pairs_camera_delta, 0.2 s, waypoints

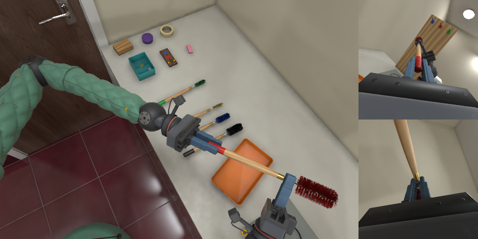R 259 141 519, 36 -93 -6, -37 -8 -93, 10. L 96 72 591, 85 38 -35, -51 49 -70, 17. Camera 927, 4 -42 -91

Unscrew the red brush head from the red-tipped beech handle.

R: position x=+1 y=+2 z=+0 rotation rx=+13.6 ry=+5.9 rz=-5.4 grip=-10 | L: position x=+2 y=+0 z=+0 rotation rx=-24.8 ry=-10.0 rz=+9.7 grip=-17
